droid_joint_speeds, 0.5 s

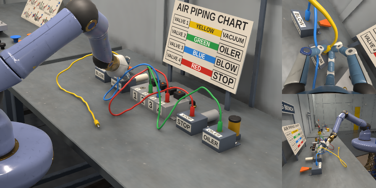R joints -17 54 38 97 -6 -19 55, 510 533 81, 39 78 -49, 91 -41 7, 8, tips 0 -14 146, 9 8 143, -1 9 142. Torso joints 530. Base. Camera 273 -1147 714, 17 90 -40, 98 -18 1

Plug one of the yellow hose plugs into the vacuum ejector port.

[-0.01, 0.02, 0.00, -0.01, 0.00, -0.01, 0.00, 0.79, 0.000, 0.008, -0.007, -0.009, -0.004, -0.012, 0.008, -0.004, -0.010, -0.001, 0.000, 0.000, 0.000]
